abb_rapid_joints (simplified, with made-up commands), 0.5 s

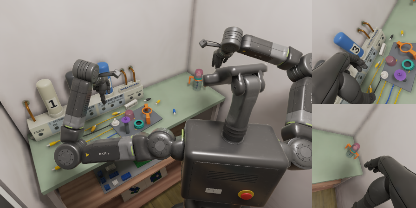R joints 124 16 -77 97 -96 102 -101, 436 8 1195, 0 0 -100, 100 0 0, 96, tips 15 -12 123, 21 106 124, 4 106 125, -13 107 122, -28 104 102. L joints 144 105 -84 117 91 -110 18, 262 500 1140, 0 0 -100, -99 -14 0, 61, tips 15 -9 125, 24 -84 126, 6 -85 125, -10 -40 66, -22 -39 60. Torso joints 258. Base. Camera -425 182 1703, 75 10 -65, 12 -99 -1
T_ROB_R: MoveAbsJ [123.6,16.4,-76.9,96.7,-95.7,101.7,-101.2], v10, fine, tool0;
T_ROB_R: g_MoveTo 96.0;
T_ROB_R: Set_thumb [15.0,-12.0,123.1];
T_ROB_R: Set_index [21.1,105.6,124.2];
T_ROB_R: Set_middle [4.0,106.3,125.3];
T_ROB_R: Set_ring [-12.5,106.7,121.6];
T_ROB_R: Set_little [-28.1,104.4,102.2];
T_ROB_L: MoveAbsJ [144.0,104.6,-83.7,117.5,90.9,-109.5,18.5], v10, fine, tool0;
T_ROB_L: g_MoveTo 60.6;
T_ROB_L: Set_thumb [15.1,-9.0,124.6];
T_ROB_L: Set_index [23.8,-84.1,125.6];
T_ROB_L: Set_middle [6.0,-85.0,125.3];
T_ROB_L: Set_ring [-9.9,-40.3,66.0];
T_ROB_L: Set_little [-21.7,-38.6,59.7];
Set_torso [258.2];
Set_base [0.0,0.0,0.0];

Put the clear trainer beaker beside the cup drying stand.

T_ROB_R: MoveAbsJ [123.9,16.4,-76.7,96.5,-95.6,101.9,-101.4], v10, fine, tool0;
T_ROB_L: MoveAbsJ [127.8,125.6,-80.4,114.1,106.3,-99.5,-26.6], v300, fine, tool0;
T_ROB_L: g_MoveTo 60.5;
T_ROB_L: Set_thumb [15.3,-9.4,124.5];
T_ROB_L: Set_index [23.8,-84.3,125.6];
T_ROB_L: Set_middle [6.0,-85.2,125.3];
T_ROB_L: Set_ring [-10.0,-40.6,66.1];
T_ROB_L: Set_little [-21.5,-38.6,59.8];
Set_torso [256.0];
Set_base [0.1,-0.1,0.0];
